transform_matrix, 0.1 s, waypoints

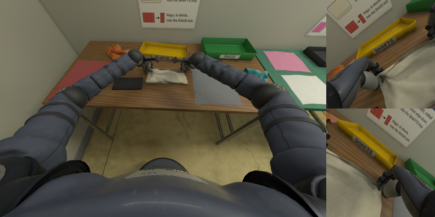R 725 -95 864, 16 10 -98, 99 5 16, 0, tips 16 48 121, 21 58 125, 4 54 124, -12 52 122, -28 54 109. L 715 121 866, 12 -9 -99, -99 5 -13, 0, tips 16 -45 121, 22 -57 125, 4 -54 124, -13 -53 122, -28 -55 109. Base. Head 3 58. Camera 119 4 1352, 53 3 -85, 5 -100 0
right matrix: -0.062 0.986 0.156 0.725 0.994 0.048 0.096 -0.095 0.087 0.161 -0.983 0.864; gripper: 0.000; thumb: 0.016 0.048 0.121; index: 0.021 0.058 0.125; middle: 0.004 0.054 0.124; ring: -0.012 0.052 0.122; little: -0.028 0.054 0.109
left matrix: -0.063 -0.991 0.122 0.715 -0.994 0.051 -0.094 0.121 0.087 -0.127 -0.988 0.866; gripper: 0.000; thumb: 0.016 -0.045 0.121; index: 0.022 -0.057 0.125; middle: 0.004 -0.054 0.124; ring: -0.013 -0.053 0.122; little: -0.028 -0.055 0.109
base: 0.000 0.000 0.000
head: 0.052 1.013

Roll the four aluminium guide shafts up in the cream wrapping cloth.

right matrix: -0.062 0.986 0.156 0.725 0.994 0.048 0.096 -0.095 0.087 0.161 -0.983 0.870; thumb: 0.019 0.068 0.110; index: 0.020 0.040 0.117; middle: 0.004 0.048 0.121; little: -0.028 0.053 0.109
left matrix: -0.061 -0.992 0.110 0.715 -0.994 0.050 -0.099 0.122 0.092 -0.116 -0.989 0.872; thumb: 0.018 -0.066 0.110; index: 0.020 -0.041 0.118; middle: 0.004 -0.049 0.121; ring: -0.013 -0.052 0.122
head: 0.057 1.007
